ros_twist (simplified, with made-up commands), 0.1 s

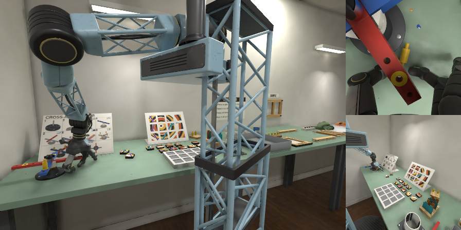R 599 379 1, 18 10 -98, 63 -77 4, 25, tips 0 -27 157, 30 123 158, 0 21 158, -30 122 159. Base. Camera -340 553 392, 72 -68 -12, -69 -73 0

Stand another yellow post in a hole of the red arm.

twist: {linear: {x: 0.042, y: 0.022, z: -0.004}, angular: {x: 0.00, y: 0.00, z: 0.00}}
gripper: {position: 0.025}
thumb: {thumb_x: 0.000, thumb_y: 0.000, thumb_z: 0.000}
index: {index_x: 0.000, index_y: 0.000, index_z: 0.000}
middle: {middle_x: 0.000, middle_y: 0.000, middle_z: 0.000}
ring: {ring_x: 0.000, ring_y: 0.000, ring_z: 0.000}
cmd_vel: {linear: {x: 0.000, y: 0.000}, angular: {z: 0.00}}
